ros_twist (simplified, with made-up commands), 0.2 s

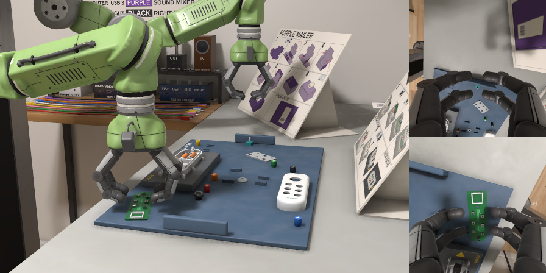R 375 -190 23, 0 0 -100, -96 -27 0, 41, tips 18 -28 130, 18 28 131, -18 28 131, -18 -28 131. L 457 314 107, 0 -1 -100, 96 26 0, 17, tips 18 16 131, 18 -17 131, -18 -16 131, -18 16 131. Base. Camera 692 -898 331, -27 93 -25, 96 28 -1

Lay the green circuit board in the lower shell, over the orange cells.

right_twist: {linear: {x: -0.002, y: -0.002, z: -0.058}, angular: {x: 0.00, y: 0.00, z: 0.00}}
right_gripper: {position: 0.041}
right_thumb: {thumb_x: 0.000, thumb_y: 0.000, thumb_z: 0.000}
right_index: {index_x: 0.000, index_y: 0.000, index_z: 0.000}
right_middle: {middle_x: 0.000, middle_y: 0.000, middle_z: 0.000}
right_ring: {ring_x: 0.000, ring_y: 0.000, ring_z: 0.000}
left_twist: {linear: {x: 0.000, y: 0.000, z: 0.000}, angular: {x: 0.00, y: 0.00, z: 0.00}}
left_gripper: {position: 0.016}
left_thumb: {thumb_x: 0.000, thumb_y: 0.000, thumb_z: 0.000}
left_index: {index_x: 0.000, index_y: 0.000, index_z: 0.000}
left_middle: {middle_x: 0.000, middle_y: 0.000, middle_z: 0.000}
left_ring: {ring_x: 0.000, ring_y: 0.000, ring_z: 0.000}
cmd_vel: {linear: {x: 0.000, y: 0.000}, angular: {z: 0.00}}
